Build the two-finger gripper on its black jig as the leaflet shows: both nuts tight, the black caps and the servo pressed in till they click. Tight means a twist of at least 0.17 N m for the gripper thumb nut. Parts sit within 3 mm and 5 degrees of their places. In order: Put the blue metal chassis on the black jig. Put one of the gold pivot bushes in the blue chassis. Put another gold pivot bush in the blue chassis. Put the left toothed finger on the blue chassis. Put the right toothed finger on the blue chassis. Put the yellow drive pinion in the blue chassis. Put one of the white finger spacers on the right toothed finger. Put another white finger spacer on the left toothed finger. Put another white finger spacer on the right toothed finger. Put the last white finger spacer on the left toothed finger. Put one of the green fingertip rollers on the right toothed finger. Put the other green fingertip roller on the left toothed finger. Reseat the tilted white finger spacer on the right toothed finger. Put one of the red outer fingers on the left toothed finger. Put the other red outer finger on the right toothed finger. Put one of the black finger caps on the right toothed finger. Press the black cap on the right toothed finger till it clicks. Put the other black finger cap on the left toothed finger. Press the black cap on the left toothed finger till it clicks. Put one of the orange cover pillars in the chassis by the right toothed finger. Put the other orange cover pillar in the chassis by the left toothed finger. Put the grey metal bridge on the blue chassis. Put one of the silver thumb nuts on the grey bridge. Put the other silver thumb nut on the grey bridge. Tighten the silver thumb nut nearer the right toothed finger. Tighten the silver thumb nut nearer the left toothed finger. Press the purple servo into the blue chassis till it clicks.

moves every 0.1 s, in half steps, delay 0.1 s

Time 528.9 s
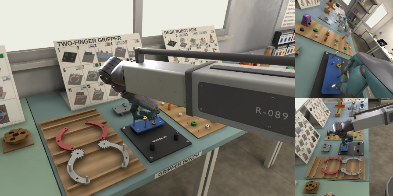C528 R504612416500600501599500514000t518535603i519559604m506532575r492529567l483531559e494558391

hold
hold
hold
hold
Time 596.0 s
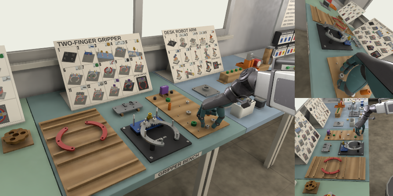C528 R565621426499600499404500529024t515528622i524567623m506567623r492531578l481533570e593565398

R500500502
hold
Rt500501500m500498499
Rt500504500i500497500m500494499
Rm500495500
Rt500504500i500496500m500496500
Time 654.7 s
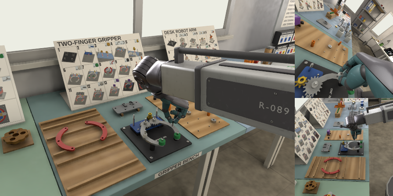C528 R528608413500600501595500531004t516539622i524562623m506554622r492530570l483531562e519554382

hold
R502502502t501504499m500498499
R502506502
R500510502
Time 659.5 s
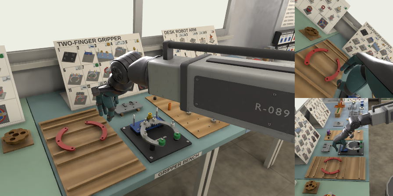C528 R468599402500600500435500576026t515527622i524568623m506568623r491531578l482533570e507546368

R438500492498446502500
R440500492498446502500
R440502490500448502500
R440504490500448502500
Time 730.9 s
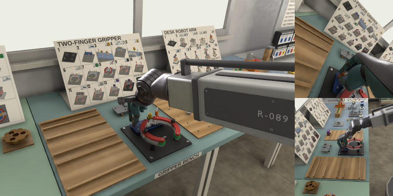C528 R494614417498600502469498595007t515538621i524559622m506559622r492528565l483531556e522559373

R500502502t500499500i500501500m500501500r500500499
Rt500497500i500503501m500503500
R500496502t500493500i500507501m500508500r500500503l500500505
R500484502t500493500l499500505
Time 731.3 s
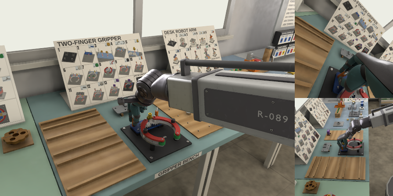C528 R494614418498600502469498595014t515534622i524563623m506563622r492528566l483530557e522559374

R500472502t500495500i500503500m500504500r499502508l499501509
R500462502l500501506
R500458502r500501505
R502474502m500500501r500501503l500501502
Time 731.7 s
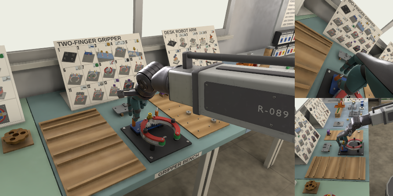C528 R493606418498600502469498595022t515529622i524566623m506567622r492530574l483531565e522552373

Rr500501503l500501502
R500500502r499501503l500501505
hold
R501498504t500498500i500502500m500501500r500500501
R498490514500496500500t500494500i500506500m500505500
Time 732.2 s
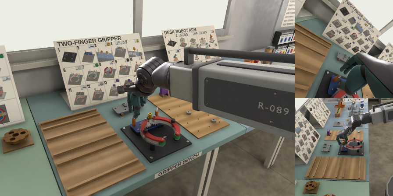C528 R493605418498600502469498595023t515529622i524566623m506567623r491531578l482532569e522551373

R494482529500494500500t500491500i500509500m500508499
R489486552500492500500t500489500i500510500m500510500
R485494573498488500500t500489500i500510500m500511500
R481504585498486500500t500489500i500510500m500511500
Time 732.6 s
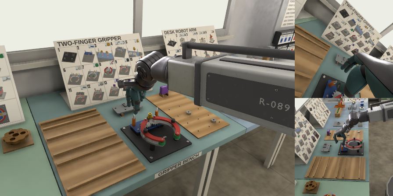C528 R492602426499600502464498593043t515519622i524577623m506577623r491531579l482532570e521549384

R480510593500486500500t500489500i500511500m500511500
R480516595500484500500t500491500i500509499m500509500l500500501
R482524591500484500500
R484534577500486500500
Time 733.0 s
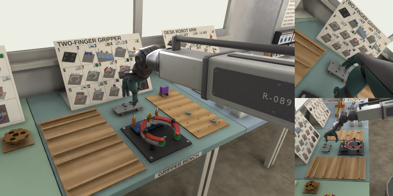C528 R487605446499600500453500588069t515506622i524590623m506590623r491531579l482532570e517552406

R488542558500490500500
R492544533500492502500
R498536514
R501522504500498500500
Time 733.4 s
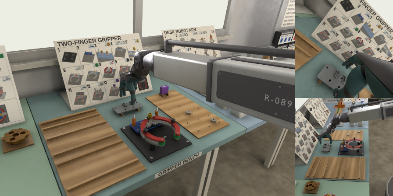C528 R484613457499600499446500584071t515505622i524591623m506591623r491531579l482532570e516560416

hold
hold
hold
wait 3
R502514502
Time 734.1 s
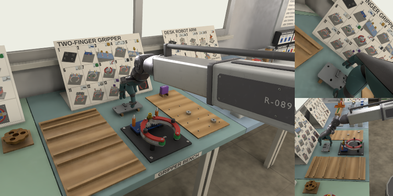C528 R484615457499600499446500584071t515505622i524591623m506591623r491531579l482532570e516561416

R502528500500498500500
R500528500
R500524500
R500514502
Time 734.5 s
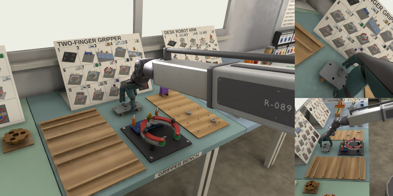C528 R484620457499600499445500584071t515505622i524591623m506591623r491531579l482532570e516566416

hold
hold
R502500500
hold
hold
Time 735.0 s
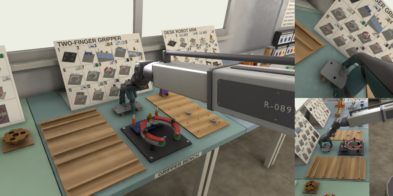C528 R484622457499600499445500584071t515505622i524591623m506591623r491531579l482532570e516566416

Rt500503500i500497500m500497500
Rt500506500i500493500m500493500
Rt500509500m500490500
Rt500503500i500494500m500495500
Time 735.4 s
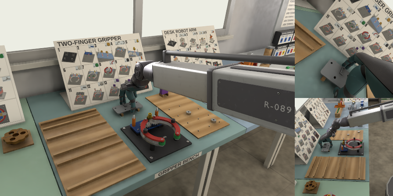C528 R484622457499600499445500584059t515510622i524584623m506584623r491531579l482532570e516566416

Rt500501500m500496500
Ri500496500m500499499r500500499
Rt501506500i500494500m500496499r500499496l501500498
Rt501513499i499492500m500493499l501499496
R500492502m500494499r500499496l502499496
R500476500t501516498i499490500m500491499r500499496l502499496
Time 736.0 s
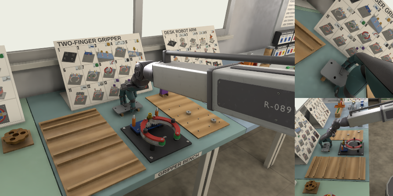C528 R484621457499600499445500584053t515512622i523580623m506580623r492530576l483531567e516566416

R503460496r500499496l501499496
R510448487t501514498r500499496l501499496
R520444469t501513498i500491499m500493499r500499496l501499496
R532446451i500492499r500499496
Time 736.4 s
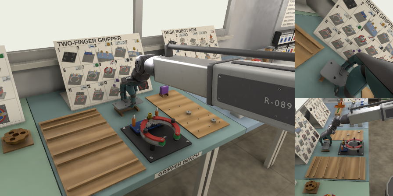C528 R486612454499600500445500584053t515512622i523579623m507579623r492529572l484530562e518557412

R540454438500500500500t500512498m499494499r500499496l500500498
R545464429t500509499i499494500m499495499r500499496l500501499
R547474425t500506499i499495500m500496499r500500496
R549480425t500505499i500496500m500497500r500501498l500501501
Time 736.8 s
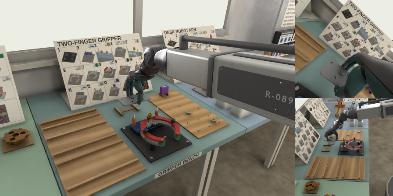C528 R495603440499600500445499584053t515512623i524580623m506580623r492528568l484530558e528549396

R545488429t500504499m500498500r500501500l500501503
R540496438t500503499i500496500r500501502l500501505
R530508454r500501502l500501505
R517522474m500497499r499501502l500500505
